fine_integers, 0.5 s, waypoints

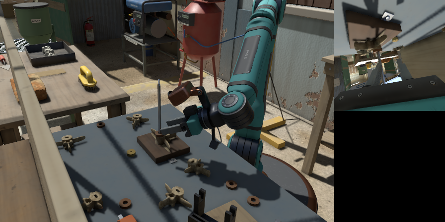R 470 100 112, 64 -64 -42, 71 71 1, 42. Camera 794 828 579, -36 -81 -46, -91 40 0
47027,9967,11188,7829,18842,-4904,4192

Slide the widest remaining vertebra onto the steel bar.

58347,12138,13856,10634,18619,-6153,3792
